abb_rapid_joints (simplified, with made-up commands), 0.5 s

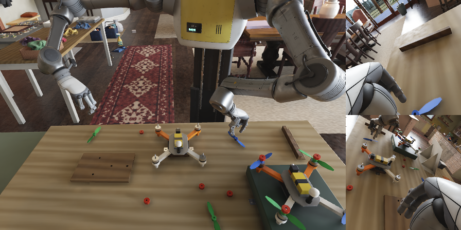R joints 42 86 -75 92 -43 47 85, 492 -402 1038, 0 0 -100, 18 98 0, 39, tips 14 23 134, 26 78 135, 7 78 135, -11 43 71. L joints 59 38 -119 132 70 -78 -109, 228 208 872, 0 0 -100, 74 -67 0, 18, tips 15 -26 134, 16 -74 136, 7 -47 80, -11 -43 71. Torso joints 917. Base. Camera 1029 220 1532, -74 -31 -59, -37 93 -3
T_ROB_R: MoveAbsJ [41.7,85.7,-75.1,91.9,-42.8,46.8,84.8], v10, fine, tool0;
T_ROB_R: g_MoveTo 38.9;
T_ROB_R: Set_thumb [14.0,22.9,133.9];
T_ROB_R: Set_index [25.7,77.8,135.3];
T_ROB_R: Set_middle [6.9,78.3,134.9];
T_ROB_R: Set_ring [-10.6,43.3,70.9];
T_ROB_L: MoveAbsJ [59.5,37.9,-119.2,131.9,69.7,-78.0,-109.1], v10, fine, tool0;
T_ROB_L: g_MoveTo 18.1;
T_ROB_L: Set_thumb [14.6,-26.4,134.1];
T_ROB_L: Set_index [16.2,-74.3,135.7];
T_ROB_L: Set_middle [6.7,-47.1,80.3];
T_ROB_L: Set_ring [-10.6,-43.4,71.3];
Set_torso [917.1];
Set_base [0.0,0.0,0.0];

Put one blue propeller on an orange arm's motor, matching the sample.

T_ROB_R: g_MoveTo 39.0;
T_ROB_R: Set_thumb [14.1,22.7,133.9];
T_ROB_R: Set_middle [6.8,78.7,134.8];
T_ROB_R: Set_ring [-10.6,43.2,70.9];
T_ROB_L: MoveAbsJ [58.9,37.3,-119.9,131.0,68.8,-78.0,-109.5], v20, fine, tool0;
T_ROB_L: g_MoveTo 15.4;
T_ROB_L: Set_thumb [14.5,-27.7,134.2];
T_ROB_L: Set_index [15.9,-72.9,135.0];
T_ROB_L: Set_middle [6.4,-47.0,79.9];
T_ROB_L: Set_ring [-10.6,-43.7,70.6];
